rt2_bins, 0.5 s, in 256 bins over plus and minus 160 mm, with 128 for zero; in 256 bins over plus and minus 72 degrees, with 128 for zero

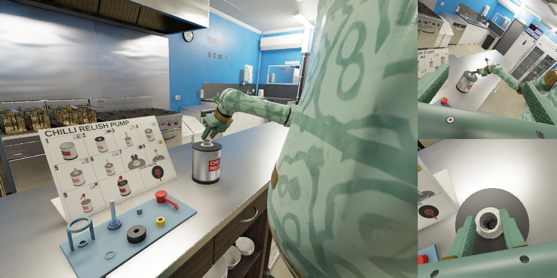R 394 -498 199, 51 -35 -79, -57 -82 -1, 36. L 478 140 556, -2 -100 -7, -94 -1 35, 110. Base. Camera 165 282 422, 27 -92 -28, -96 -29 3

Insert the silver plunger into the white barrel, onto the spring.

0 145 195 130 127 127 145 172 128 128 128 128 128 128 0 128 128 128
